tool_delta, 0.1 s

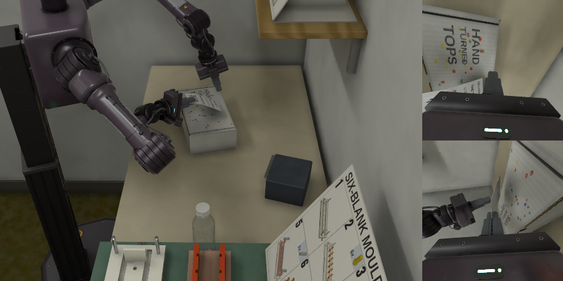R -89 1008 1449, 66 24 71, -17 97 -18, 0. L 10 1023 1555, 25 97 6, 94 -26 21, 0. Base. Camera 1174, -1 64 77, 100 2 0

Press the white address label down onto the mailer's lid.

R499514504500500500501 L486497509500500500501 B500500500
